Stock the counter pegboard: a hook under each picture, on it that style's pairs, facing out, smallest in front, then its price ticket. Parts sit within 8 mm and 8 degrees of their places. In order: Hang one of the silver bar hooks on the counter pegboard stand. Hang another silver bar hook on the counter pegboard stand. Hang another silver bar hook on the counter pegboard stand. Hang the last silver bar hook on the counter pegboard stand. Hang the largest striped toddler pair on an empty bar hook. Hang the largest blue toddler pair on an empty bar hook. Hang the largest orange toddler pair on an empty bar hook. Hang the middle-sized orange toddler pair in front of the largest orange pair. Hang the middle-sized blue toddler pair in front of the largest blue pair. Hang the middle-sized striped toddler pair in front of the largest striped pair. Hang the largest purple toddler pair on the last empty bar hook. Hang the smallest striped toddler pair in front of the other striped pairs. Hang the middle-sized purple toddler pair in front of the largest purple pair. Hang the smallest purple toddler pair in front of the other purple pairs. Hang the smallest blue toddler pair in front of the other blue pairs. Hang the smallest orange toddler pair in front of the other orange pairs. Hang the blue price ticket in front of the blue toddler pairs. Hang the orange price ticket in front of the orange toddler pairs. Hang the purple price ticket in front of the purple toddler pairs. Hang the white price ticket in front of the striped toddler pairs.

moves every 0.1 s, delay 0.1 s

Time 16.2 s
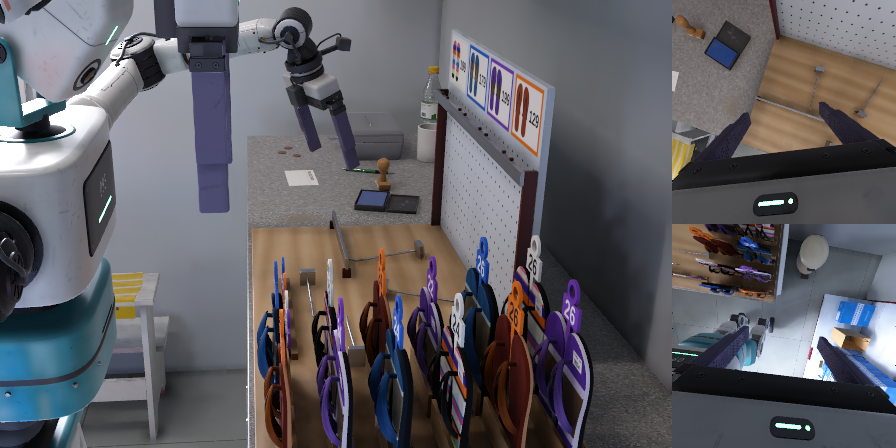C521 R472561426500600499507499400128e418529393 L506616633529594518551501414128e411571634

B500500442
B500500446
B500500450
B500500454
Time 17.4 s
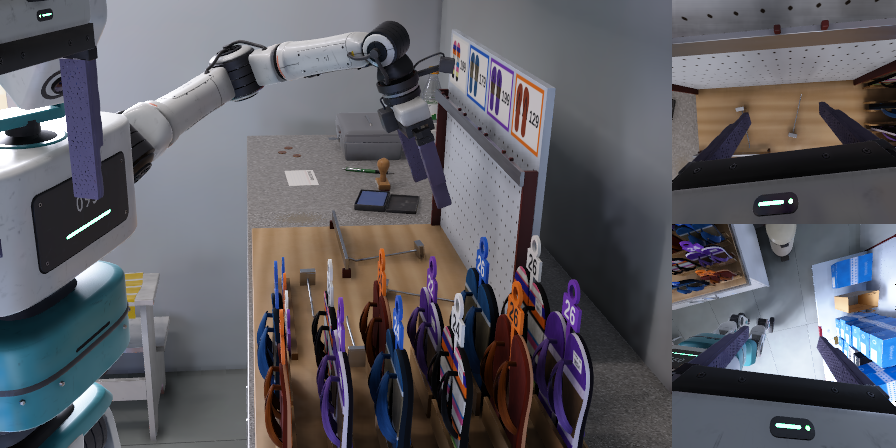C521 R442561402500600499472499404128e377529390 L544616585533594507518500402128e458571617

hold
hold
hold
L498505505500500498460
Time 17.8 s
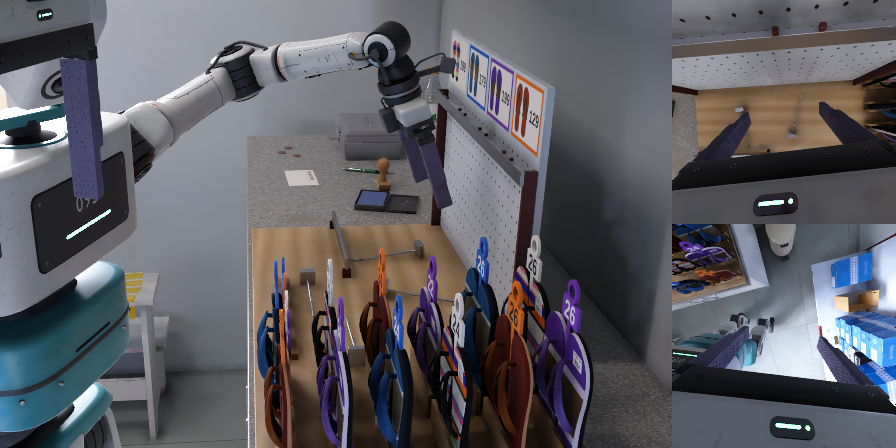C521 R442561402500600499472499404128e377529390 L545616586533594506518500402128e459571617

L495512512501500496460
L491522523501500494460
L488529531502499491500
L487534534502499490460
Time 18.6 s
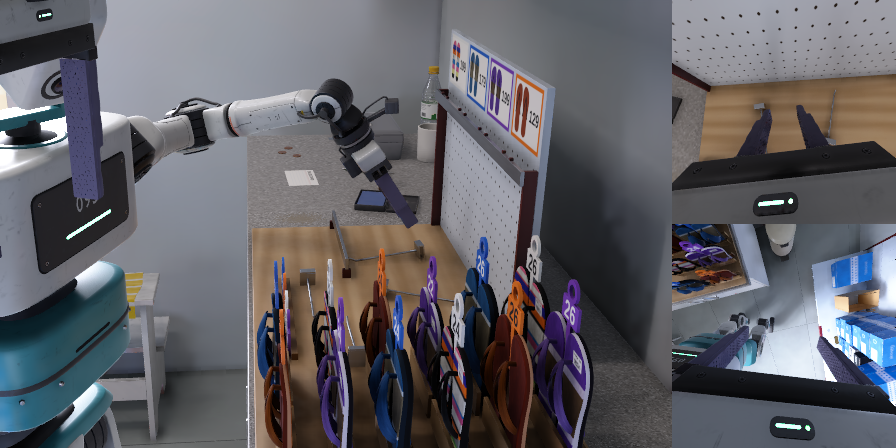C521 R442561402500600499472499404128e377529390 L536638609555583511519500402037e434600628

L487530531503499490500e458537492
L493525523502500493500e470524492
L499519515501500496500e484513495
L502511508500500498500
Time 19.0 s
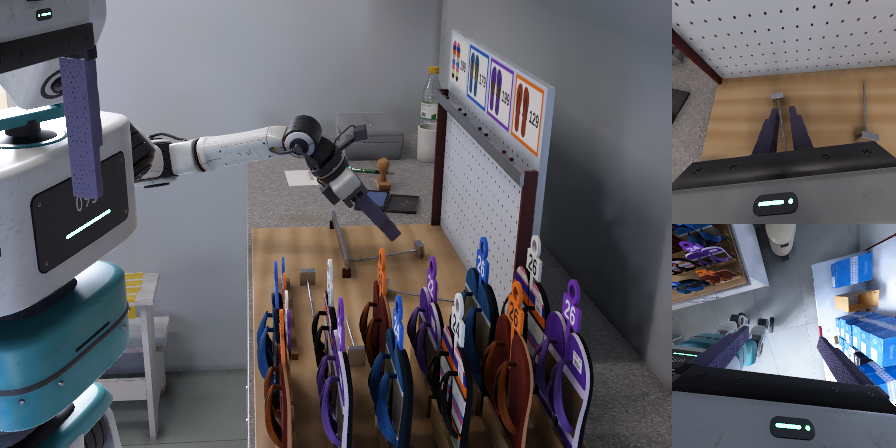C521 R442561402500600499472499404128e377529390 L532650621566574513519501402020e416616626

L502504502
hold
hold
L500500500
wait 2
L504505502500499500500
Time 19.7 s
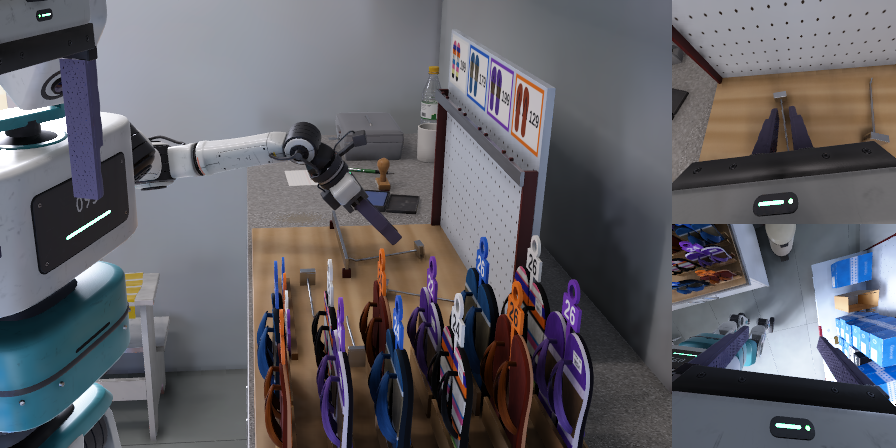C521 R442561402500600499472499404128e377529390 L532652622566574513519500402020e415617625

L509511504
L514516505
L515518506500499500500
L513515505e510488504
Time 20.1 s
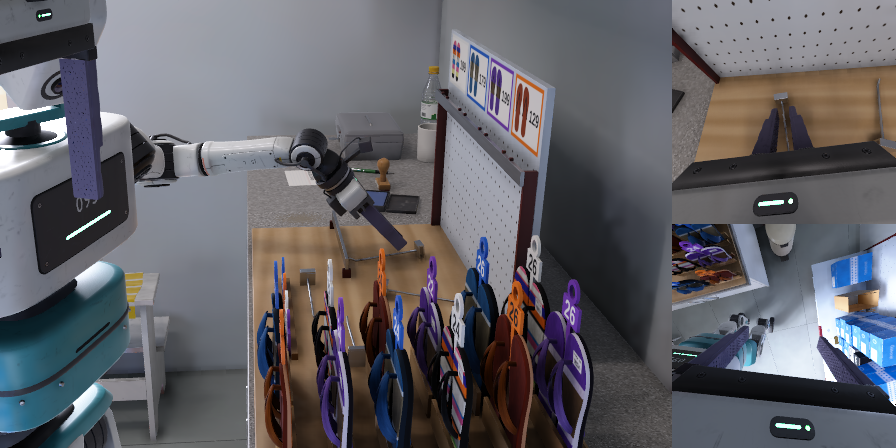C521 R442561402500600499472499404128e377529390 L536656623566574514520500402020e418616626

L509510503e507488504
L504505501e504494502
Le501499500
hold
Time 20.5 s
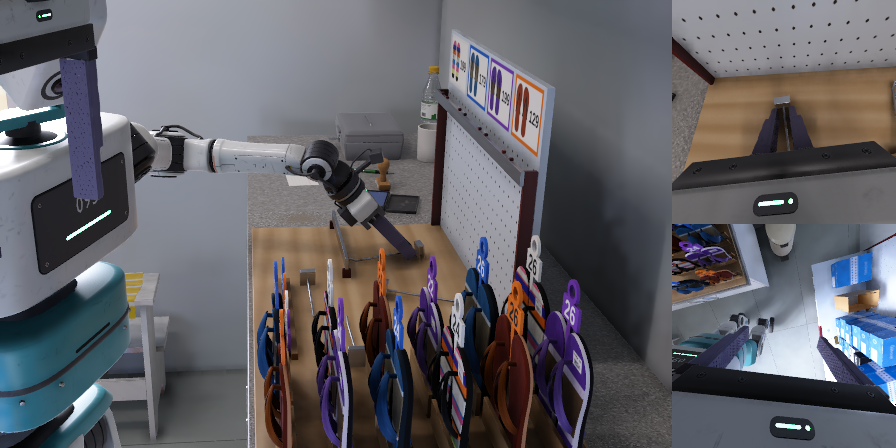C521 R442561402500600499472499404128e377529390 L540661625566574514521500402020e421612627

L500500500500500500480
hold
hold
hold
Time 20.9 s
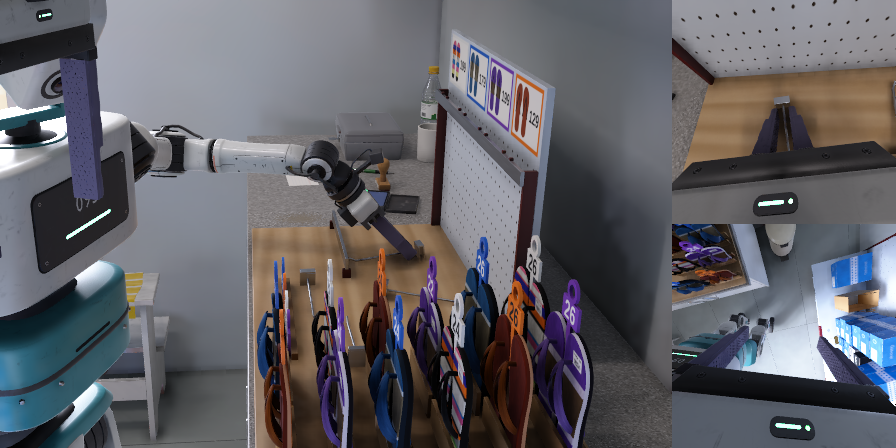C521 R442561402500600499472499404128e377529390 L540661625566574514521500402020e421612627

hold
hold
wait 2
L500493500e500494502
L500484500e501489503
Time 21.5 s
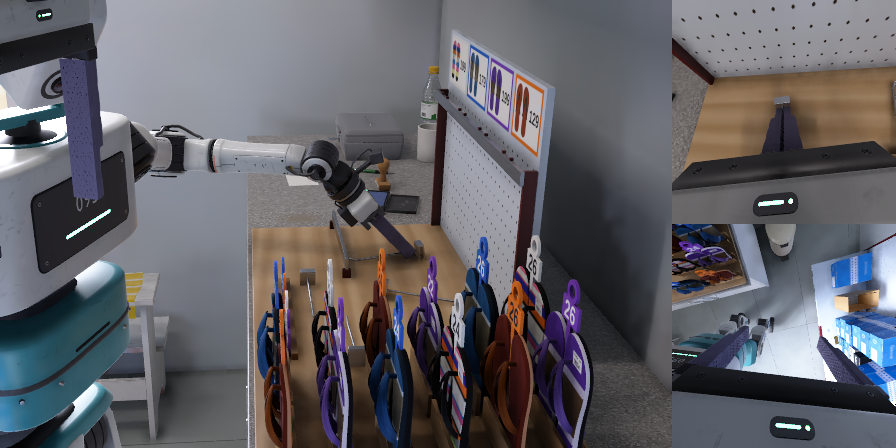C521 R442561402500600499472499404128e377529390 L540661625566574514521500402002e421612627

L503473502
L507463505500499500500
L510457509500498501500
L512453510500498501500
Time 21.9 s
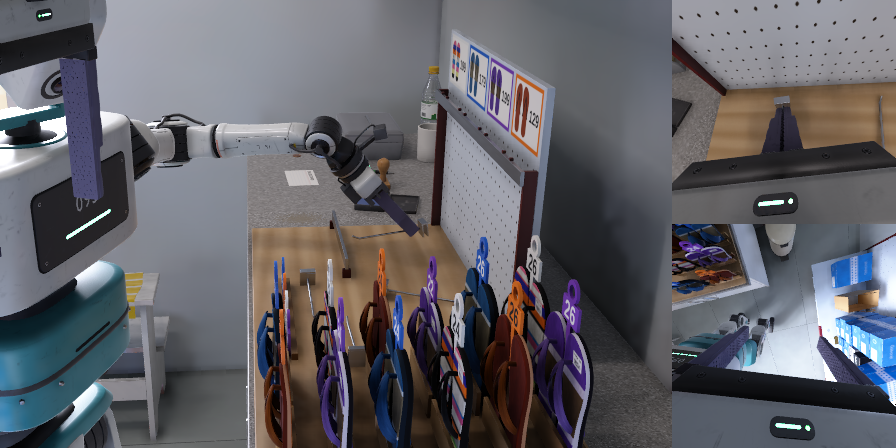C521 R442561402500600499472499404128e377529390 L542647626566574515522500402002e423607628

L510451510e518490500
L507451511
L502451512500501498500
L497451511501503498500
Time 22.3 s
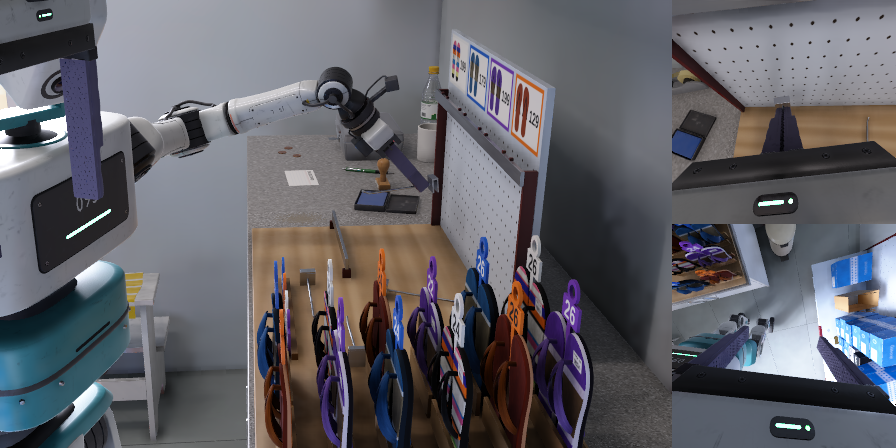C521 R442561402500600499472499404128e377529390 L546626631565574515523500403002e431602629

L494451511501504498500
L493452512501505498500
L495453515501505500500
L500455519501504503500
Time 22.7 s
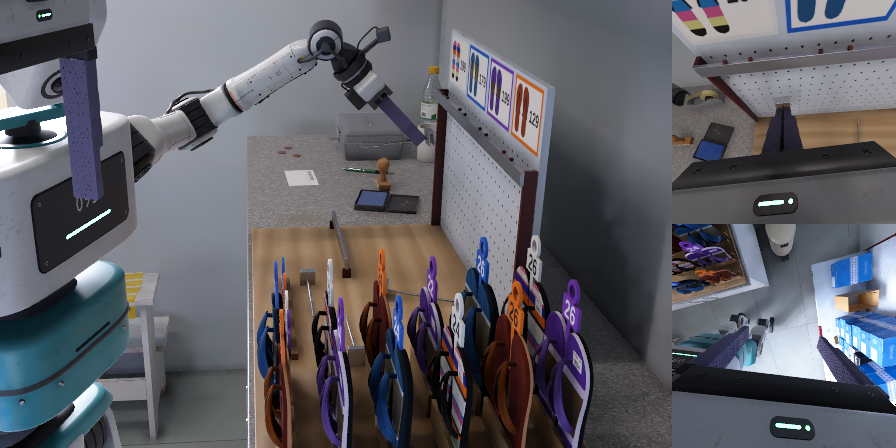C521 R442561402500600499472499404128e377529390 L543604636568572511516500401002e434598629

L506457521500503505500
L509460523500502507500
L511468521500502507500
L513476519500501507500e530455477
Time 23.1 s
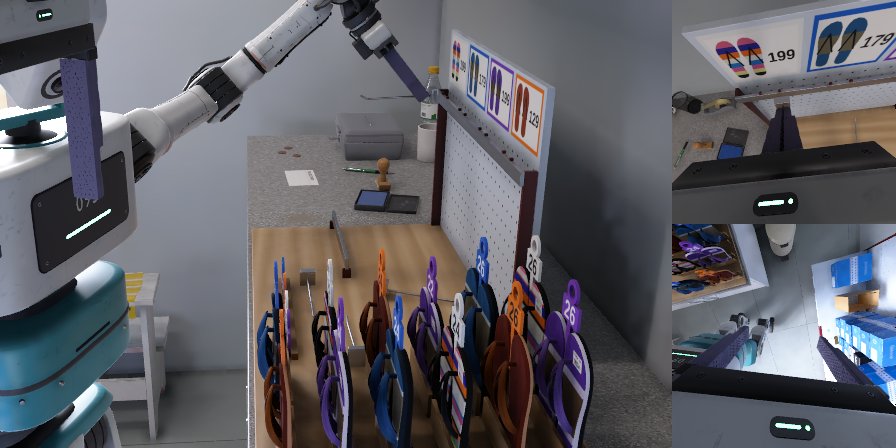C521 R442561402500600499472499404128e377529390 L546585646562578506510500400002e446583625

L514488515501500505500e523464479
L512498510
L509504507501499501500
L504504504
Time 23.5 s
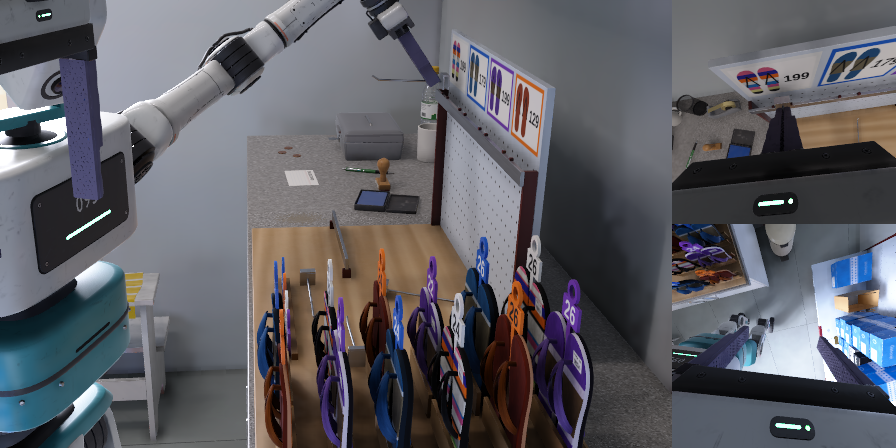C521 R442561402500600499472499404128e377529390 L551582650557582506509501400002e457568617

L502501501500500500500
hold
L500500500
hold
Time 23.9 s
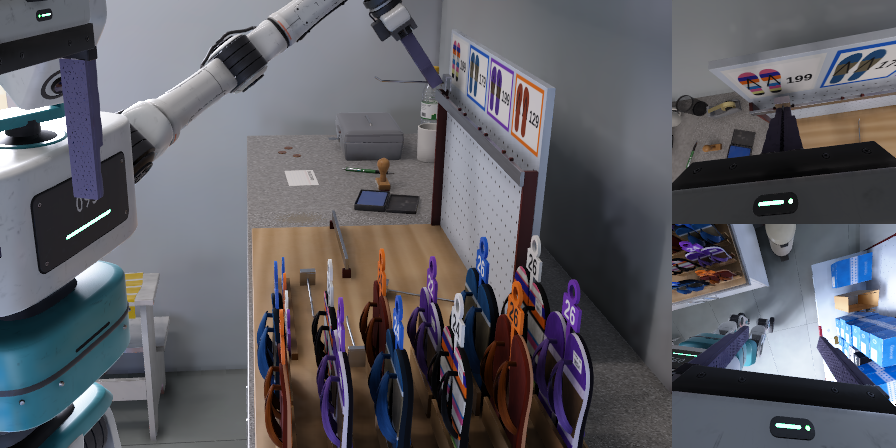C521 R442561402500600499472499404128e377529390 L552582651557582506509501400002e459567615

hold
hold
L500504500
L500509500
L499512500
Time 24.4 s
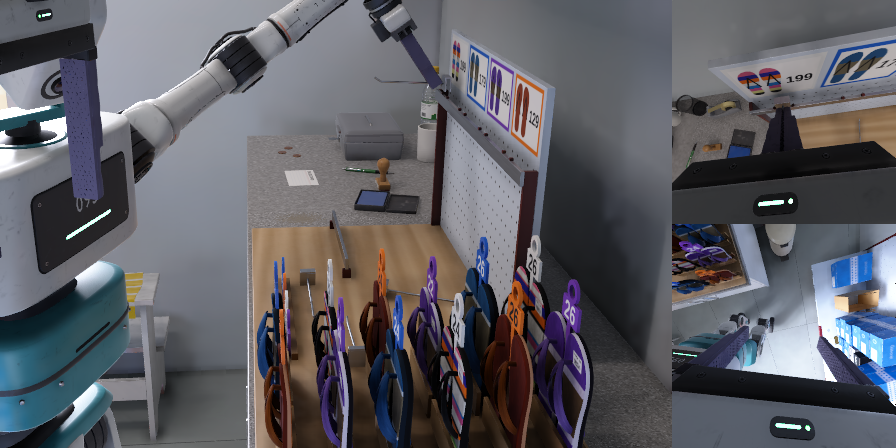C521 R442561402500600499472499404128e377529390 L552583651557582506509501400002e458568616

L499513500
L500513500
L501514500
L500512500
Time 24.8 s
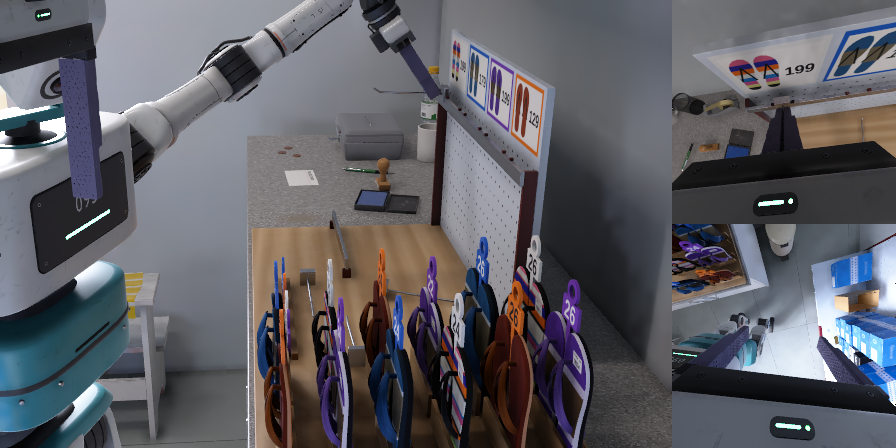C521 R442561402500600499472499404128e377529390 L552588651557582506509501400002e456572619

L500509500
L500505500
hold
hold
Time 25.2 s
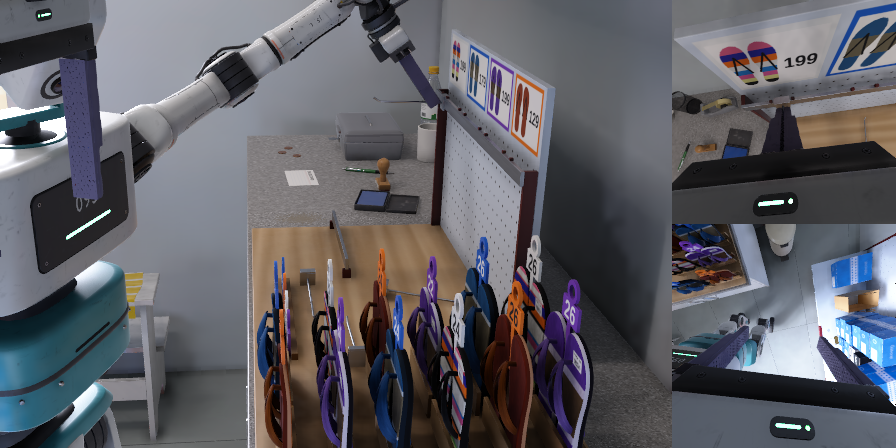C521 R442561402500600499472499404128e377529390 L552592651557582506509501400002e454575620

L500502500500500501516
hold
hold
hold
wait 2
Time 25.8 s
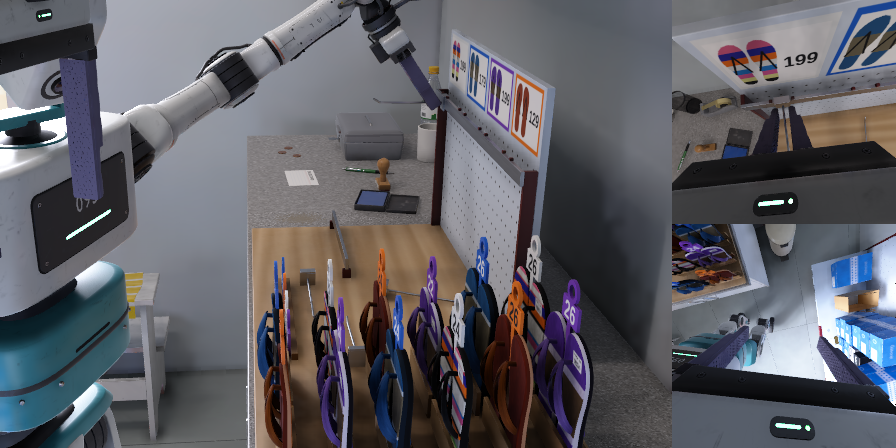C521 R442561402500600499472499404128e377529390 L552593651557582506509501400018e454575620

L500499499
hold
hold
hold
L496493500
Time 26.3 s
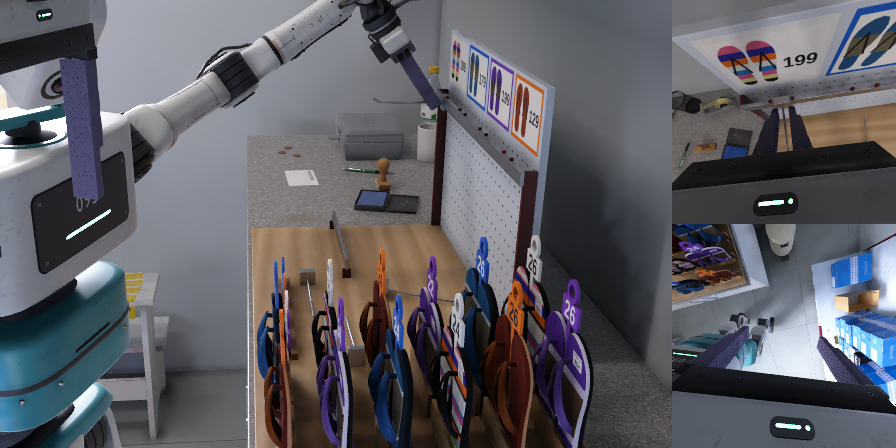C521 R442561402500600499472499404128e377529390 L552592651557582506509501400018e454575620

L490487499500501500500
L484482494500504500500
L481482489500508501500
L480490482501516503500
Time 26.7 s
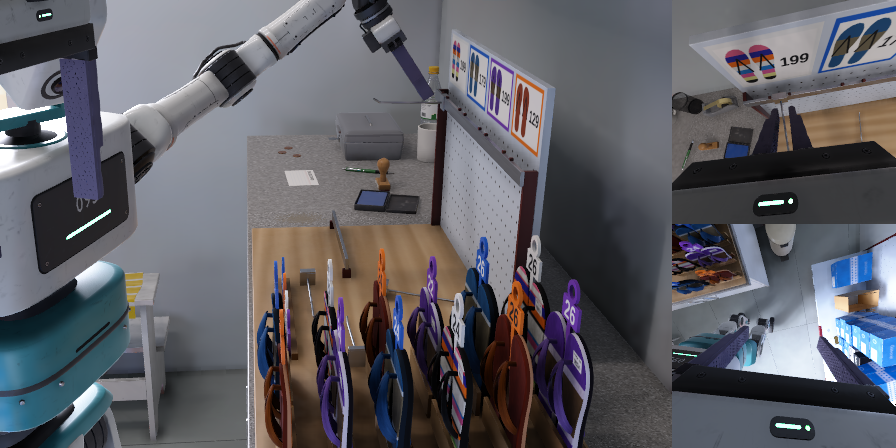C521 R442561402500600499472499404128e377529390 L547586649557582503504501400018e453575621

L481502475501524504500
L484510470501528504500
L486515469502530504500
L488518468503531504500
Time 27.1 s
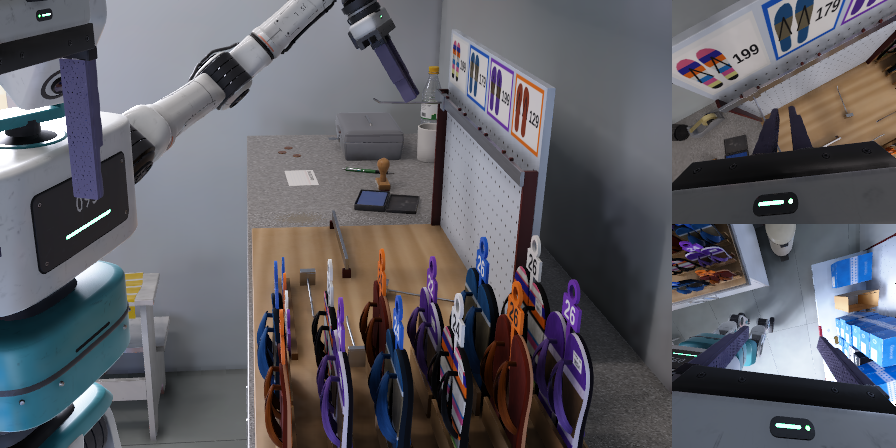C521 R442561402500600499472499404128e377529390 L539588638551585486468503405018e451576622

L489520468503531504500
L489521469503531504500
L488522470503531504500
L488522471504530504500
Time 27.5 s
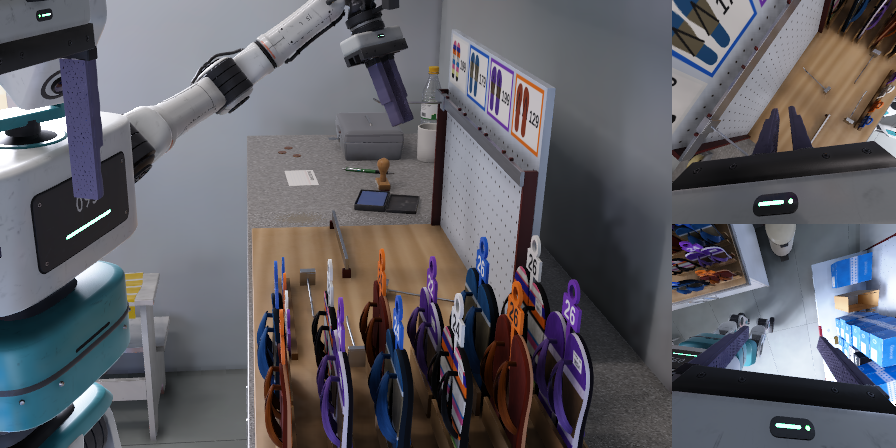C521 R442561402500600499472499404128e377529390 L533597624535589470428505431018e451578622

L487523471504530505500
L486524472505530505500
L486525473505530505500e502498498
L485525475506530505500e503499498
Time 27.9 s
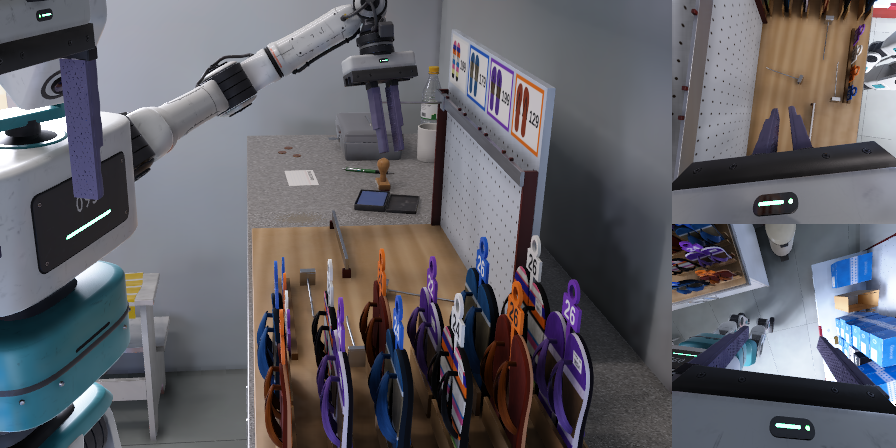C521 R442561402500600499472499404128e377529390 L527607612513593466404503471018e453580622

L484525476507530505500
L485527477507529505500
L488526478507529504500
L491525479506530503500
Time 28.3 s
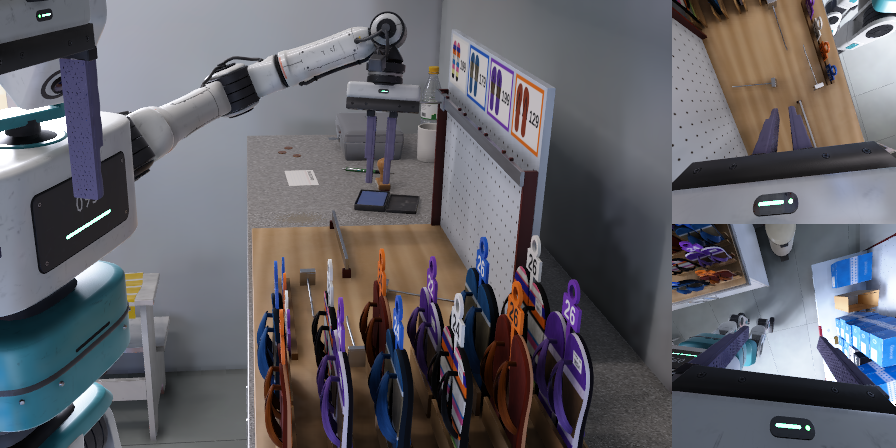C521 R442561402500600499472499404128e377529390 L521619601492597475401496516018e455580621

L494524481505530503500
L498523482504530503500
L502522482503530503500
L505521483502530503500e517494487
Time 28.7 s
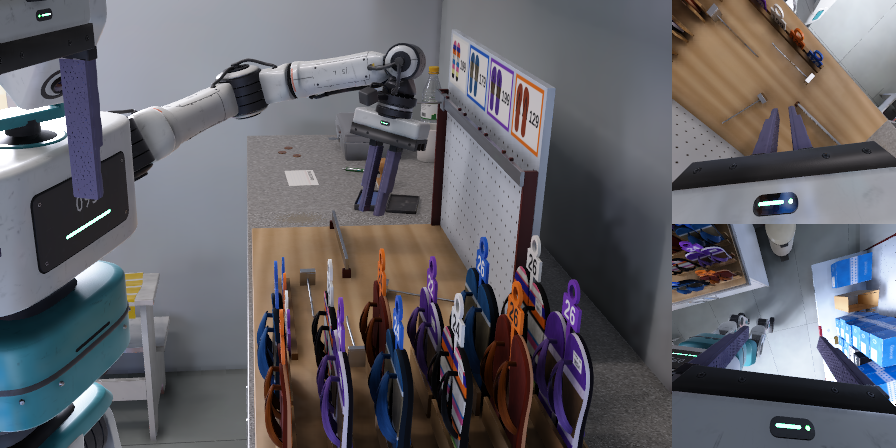C521 R442561402500600499472499404128e377529390 L519630592479597490420489559018e460580618

L508520485501530503500e518493485
L511518486500531503500
L513519486500531504500
L514519486501530504500
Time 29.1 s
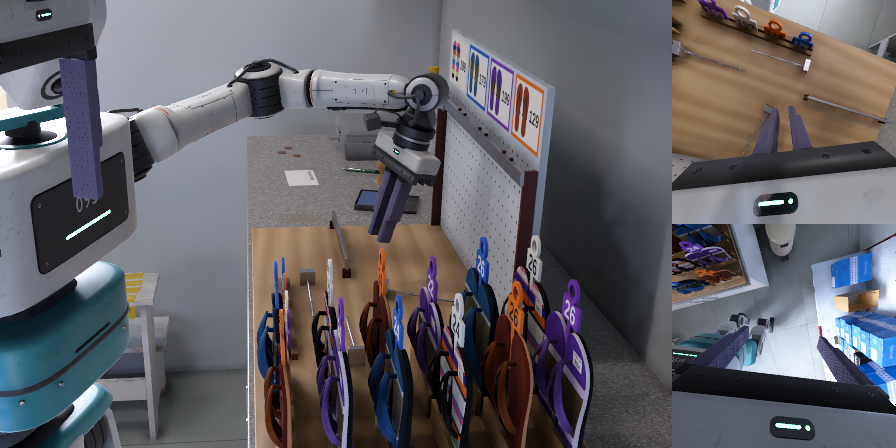C521 R442561402500600499472499404128e377529390 L522638586473596503456485589018e469578611

L515518486502530504500
L514517487502529504500
L513516488502527503500
L510512491501521502500
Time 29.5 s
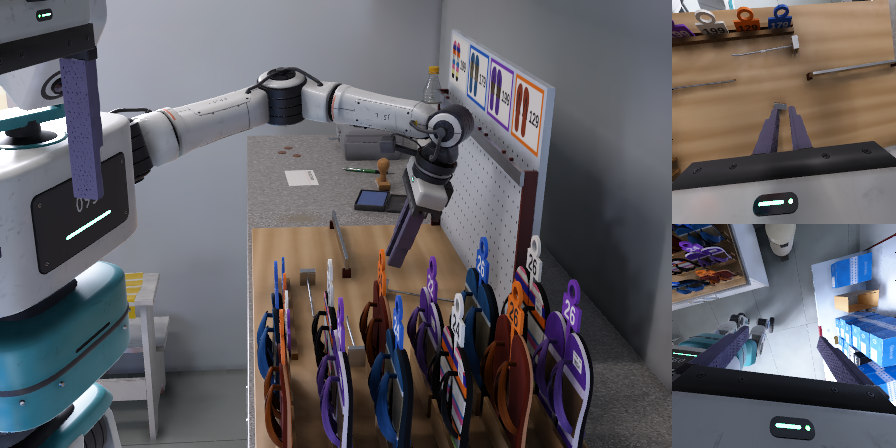C521 R442561402500600499472499404128e377529390 L528647579471594519500480598018e479578600

L507509494501514501500
L504505497501508501500
L502502499
hold
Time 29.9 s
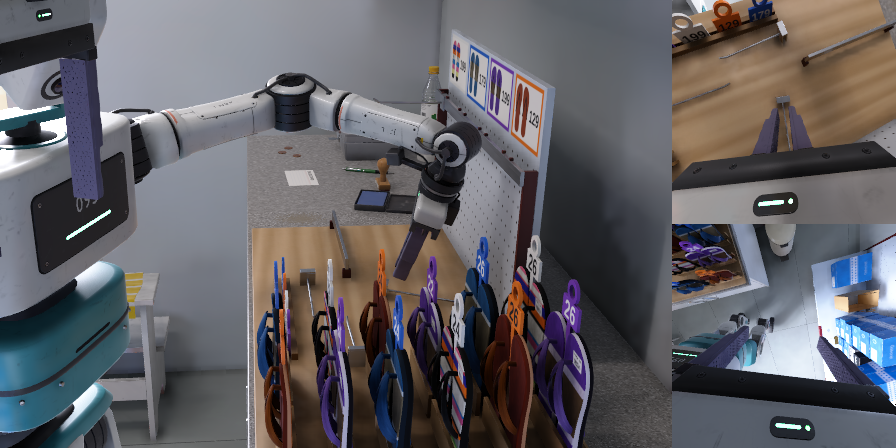C521 R442561402500600499472499404128e377529390 L531650577473593526520479596018e483579595

hold
hold
L499506501
L499514502500501500500
L497520504
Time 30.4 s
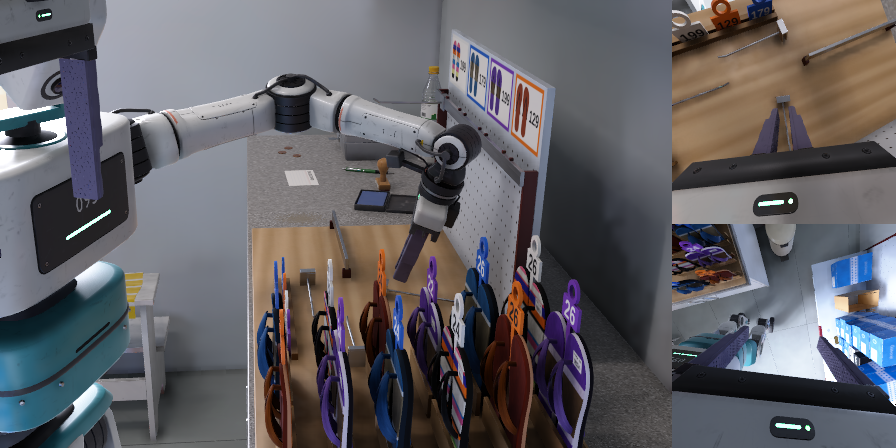C521 R442561402500600499472499404128e377529390 L531652577473593526520479596018e483580595

L496523505
L497519505e497504504
L497513503e497500503
L499506501
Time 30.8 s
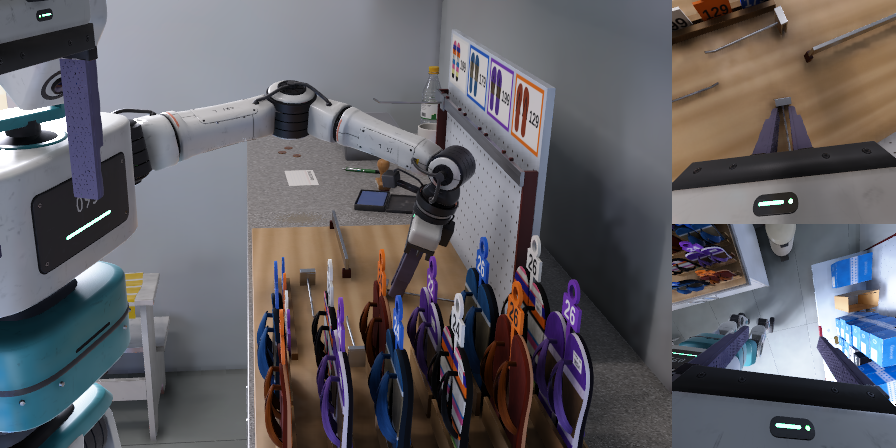C521 R442561402500600499472499404128e377529390 L530661579473593526520479596018e483583596

hold
hold
L500500500500500499481
hold
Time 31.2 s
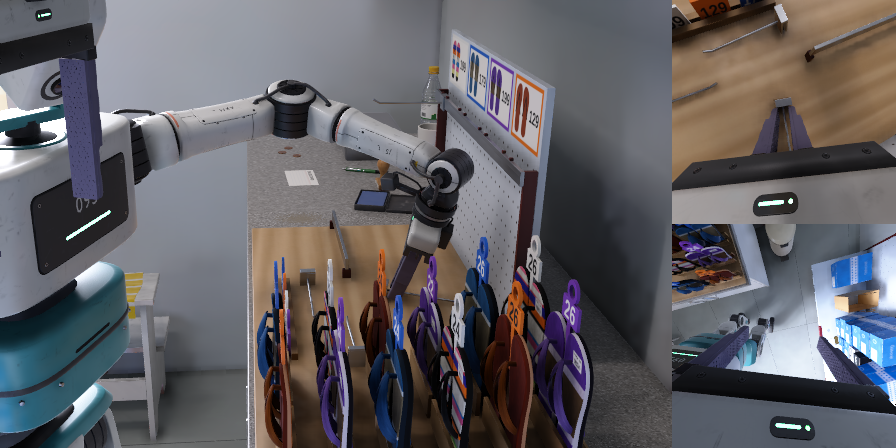C521 R442561402500600499472499404128e377529390 L529661579473593526520479596018e483583596

hold
hold
hold
hold
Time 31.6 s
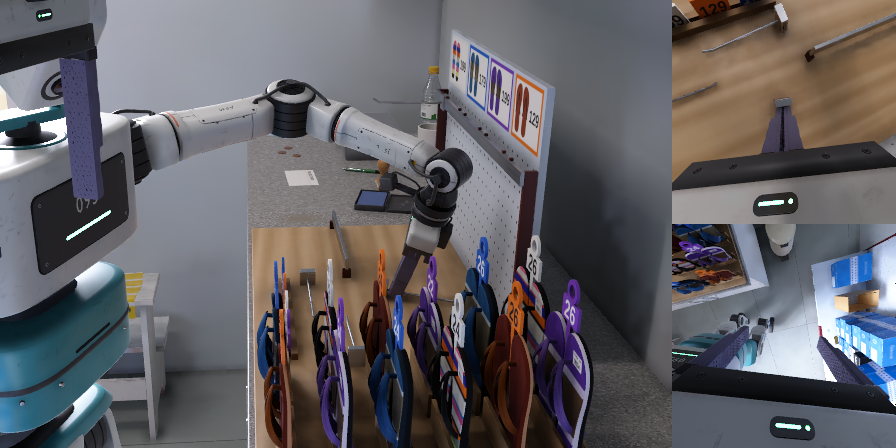C521 R442561402500600499472499404128e377529390 L529661579474593526520479596003e482582597

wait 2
L500492500
L500483500500499500500
L499474496500490500500
L498469491500480499500
